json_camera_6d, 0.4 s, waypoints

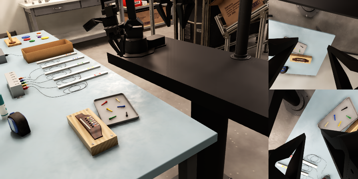R -48 -136 915, 20 92 33, -15 37 -92, 35. L 124 -200 754, 11 91 39, 51 29 -81, 66. Camera 449, -10 -89 -45
{"right": {"position": [-0.048, -0.136, 0.915], "rotation": [0.969, -0.135, -0.208, -0.146, 0.366, -0.919], "gripper": 0.035}, "left": {"position": [0.124, -0.200, 0.754], "rotation": [0.853, -0.289, 0.435, 0.510, 0.287, -0.811], "gripper": 0.066}}

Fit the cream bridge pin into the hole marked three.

{"right": {"position": [-0.063, -0.076, 0.912], "rotation": [0.732, -0.032, -0.681, -0.631, 0.345, -0.695], "gripper": 0.024}, "left": {"position": [0.124, -0.200, 0.754], "rotation": [0.853, -0.291, 0.434, 0.510, 0.286, -0.811], "gripper": 0.066}}
